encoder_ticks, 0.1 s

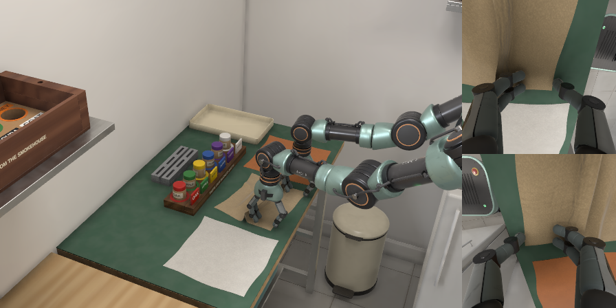R joints 41 -15 41 -11 -83 8, 605 -93 18, 1 0 -100, 100 6 1, 44, tips 0 -31 146, 12 30 147, -12 30 147. L joints 41 -14 42 -11 -83 15, 607 103 19, 1 0 -100, -100 -9 -1, 44, tips 0 31 146, 12 -30 147, -12 -30 146. Torso joints 804. Base. Camera -33 1274 1106, 47 -70 -54, -83 -56 2
2518,1883,2514,1921,1106,2135,44,0,-31,146,12,30,147,-12,30,147,2514,1893,2527,1928,1100,2220,44,0,31,146,12,-30,147,-12,-30,146,804,0,0,2048

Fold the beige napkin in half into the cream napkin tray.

2526,1885,2493,1923,1119,2137,44,0,-31,146,12,30,147,-12,30,147,2520,1894,2507,1929,1114,2223,44,0,31,145,12,-31,147,-12,-31,146,804,0,0,2048
